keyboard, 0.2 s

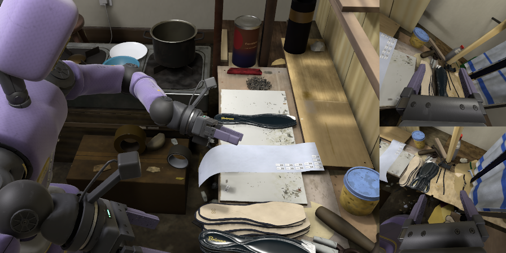R -48 451 277, 79 60 15, 36 -26 -90, 68. L 97 575 605, 92 13 -38, -23 -59 -77, 68. Camera 779, -1 67 75, 100 1 0

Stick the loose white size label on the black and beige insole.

L> a10 f44 s8 i10 q1 j7
